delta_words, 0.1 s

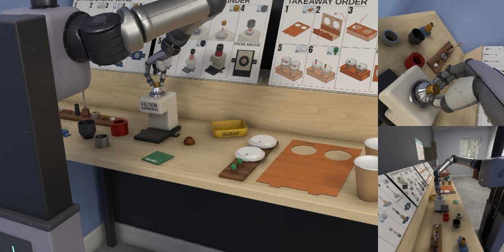R -127 426 1562, 0 100 0, -89 0 45, 18, tips 13 23 105, 20 54 105, 5 54 105, -9 37 47. Base. Camera 603, -2 35 94, 100 5 0

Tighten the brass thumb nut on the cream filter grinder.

R right 0 tipaway 0 open 10t500495500i500505500m500505500r501497505 B500500500
